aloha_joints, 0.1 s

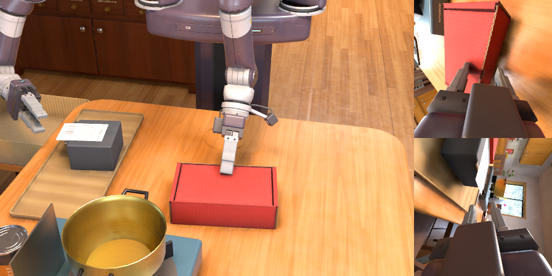R joints 69 81 17 60 -120 -87 -84, 368 -443 102, 65 72 -24, -3 33 94, 34. L joints -29 59 20 113 17 -49 -74, 440 35 55, 61 -8 -79, -79 -7 -61, 60. Torso joints 749. Base. Camera 1401 121 789, -82 -11 -56, -13 99 -1
[-0.500, 1.024, 0.342, 1.980, 0.292, -0.857, -1.292, 0.64, 1.196, 1.406, 0.293, 1.054, -2.086, -1.515, -1.472, 0.36, 0.749, 0.000, 0.000, 0.000]

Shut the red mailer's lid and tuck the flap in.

[-0.415, 0.926, 0.341, 2.051, 0.091, -0.809, -1.219, 0.63, 1.179, 1.368, 0.348, 1.120, -2.065, -1.467, -1.541, 0.36, 0.749, 0.000, 0.000, 0.000]
